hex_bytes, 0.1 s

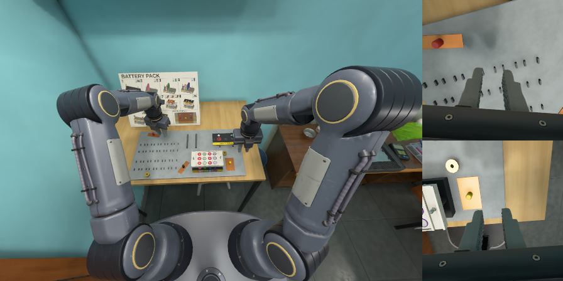R 145 603 387, 0 100 0, 100 0 4, 23. L -258 662 522, 0 100 -1, 96 -1 -28, 24. Base. Camera 742, 0 81 58, 100 0 0

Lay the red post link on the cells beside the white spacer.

8007FC7FF800800800CB587B6F782A8137F66CAC77800800800
